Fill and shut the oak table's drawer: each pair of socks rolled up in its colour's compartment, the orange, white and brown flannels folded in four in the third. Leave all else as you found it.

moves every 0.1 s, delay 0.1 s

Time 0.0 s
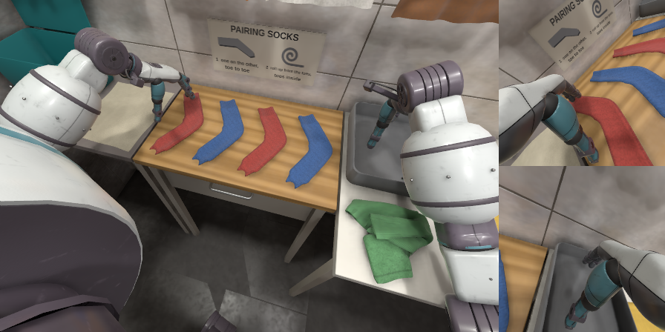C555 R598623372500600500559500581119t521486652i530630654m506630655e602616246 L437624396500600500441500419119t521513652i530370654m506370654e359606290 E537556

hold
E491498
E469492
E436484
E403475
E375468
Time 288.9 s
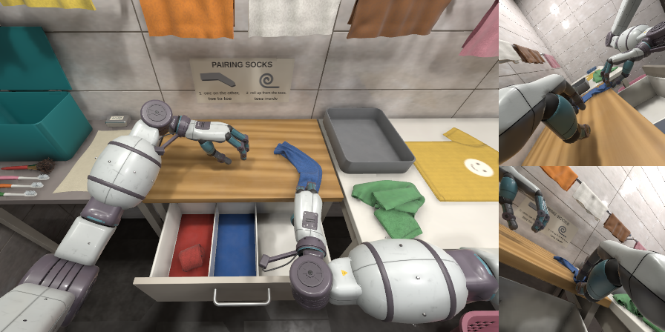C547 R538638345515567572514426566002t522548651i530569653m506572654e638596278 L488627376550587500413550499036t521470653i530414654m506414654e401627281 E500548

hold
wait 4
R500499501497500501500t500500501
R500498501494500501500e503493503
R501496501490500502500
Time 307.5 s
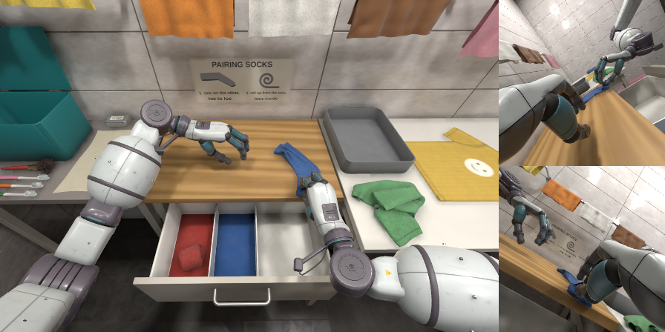C547 R541633349493560580494420560007t521544653i530572654m506571654e653589258 L488627376550586500414550499036t521470653i530414654m506414654e401627281 E500548

R500501497503499501500t500503500i500496500m500495500
R500501497502498501500i500496500m500495500
Rt500503500i500496500m500495500
Ri500496500m500495500
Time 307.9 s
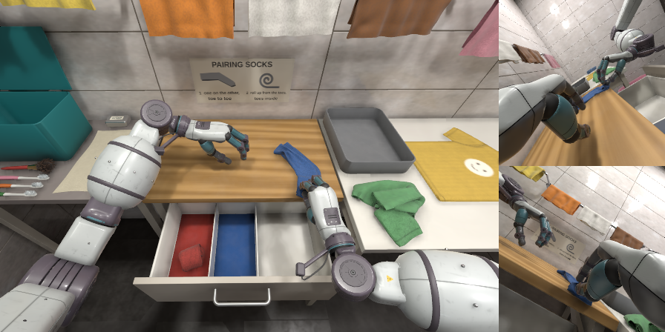C547 R541634348491558581494418557000t522548653i530567654m506565655e654589257 L488627376550586500414550499036t521470653i530414654m506414654e401627281 E500548

Rt500503500i500496500m500495500
Rt500503500i500495500
Rt500504501i500495500
Rt500505500i500495499
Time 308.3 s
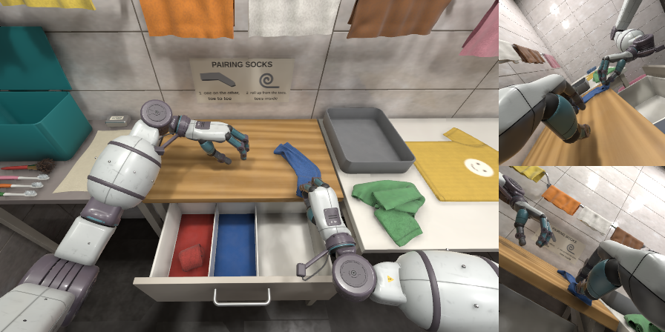C547 R541634348491558581494418557000t521548654i530565656m506561655e654589257 L488627376550587500413550499036t521470653i530414654m506414654e401627281 E500548

Rt500506500
Rt501505498i500495498m500499499
Rt501505498m500498499
Rt501506498
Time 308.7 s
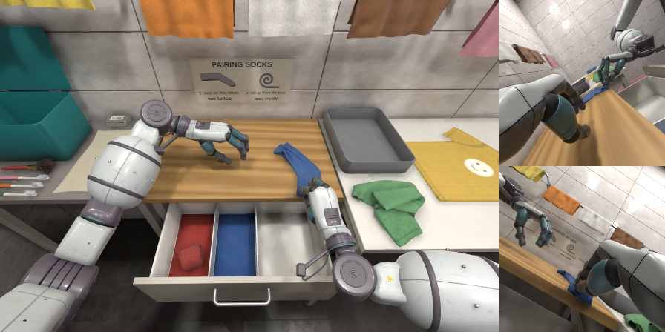C547 R541633348491558581494418557000t520548654i530560654m506561654e654589257 L488627376550587500413550499036t521470653i530414654m506414654e401627281 E500548

R500500501497500499500
R499499502494500499500
R499498503490501499500
R499498503486501499500e503487508
